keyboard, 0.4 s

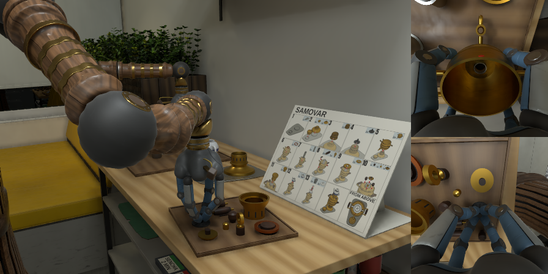R -27 414 929, 0 100 0, -89 0 46, 6, tips 0 -13 178, 13 0 178, 0 13 178, -12 0 179. L -116 362 1760, 0 100 0, -94 0 33, 143, tips 0 82 179, 79 1 179, 0 -80 179, -83 1 179. Base. Camera 451, -1 22 98, 100 4 0

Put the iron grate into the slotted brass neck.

R> d6 r31 w20 x6 L> x15
